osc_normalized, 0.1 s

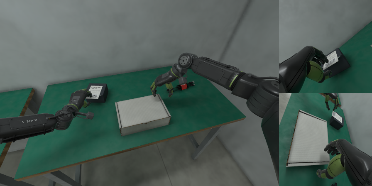R 587 -150 144, -2 -11 -99, 27 96 -11, 65, tips 15 7 124, 21 87 125, 4 87 126, -13 87 122, -28 89 109. L 614 257 96, 59 -7 -81, -80 7 -59, 26, tips 16 -27 124, 21 -67 125, 4 -71 125, -13 -70 122, -27 -72 109. Base. Head -3 44. Camera 107 -3 634, 71 -4 -70, -5 -100 0

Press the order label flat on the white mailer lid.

[0.000, 0.000, 0.000, 0.000, 0.000, 0.000, -0.36, 0.000, 0.000, 0.000, 0.000, 0.000, 0.000, 0.000, 0.000, 0.000, 0.000, 0.000, 0.000, 0.000, 0.000, 0.000, 0.000, 0.000, 0.000, 0.000, 0.000, 0.000, 0.40, -0.006, 0.035, 0.008, 0.000, -0.022, 0.000, 0.000, 0.000, 0.000, 0.000, 0.000, 0.000, 0.000, 0.000, 0.000, 0.000, 0.000, 0.000, 0.000, 0.000]
